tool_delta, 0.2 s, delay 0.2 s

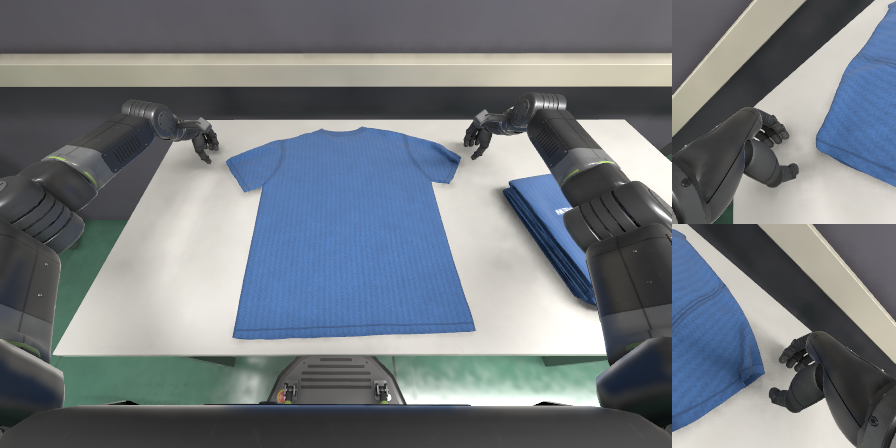R 411 493 603, 0 100 4, -3 -4 100, 41, tips 15 19 124, 21 75 125, 4 75 125, -13 75 122, -28 77 109. L -381 503 596, 0 100 6, -4 6 -100, 41, tips 15 -19 125, 21 -75 126, 4 -75 125, -13 -76 122, -28 -77 110. Base. Head 0 52. Camera 533, 0 83 56, 100 0 0

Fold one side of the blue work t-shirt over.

R534465456503500490501t500500500i500500500m500500500r500501500l500500500 L503503478502500508501t500501500m500500500r500499500l500500500 B500500500 E500500
